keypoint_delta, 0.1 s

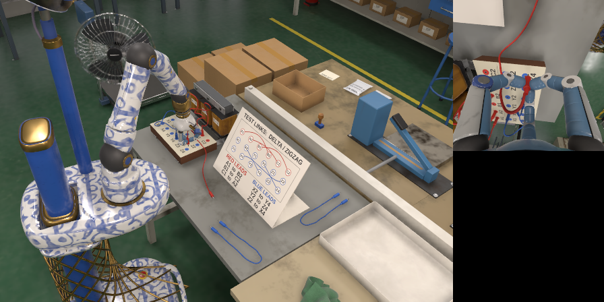R -155 1232 1490, 7 100 4, -99 7 -15, 7, tips 0 -14 132, 9 6 131, -8 7 131. Base. Camera 1359, 1 65 76, 100 -1 0

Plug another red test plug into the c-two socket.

R532497541508497504523498518t500504497i496497497m504498498 B500500500
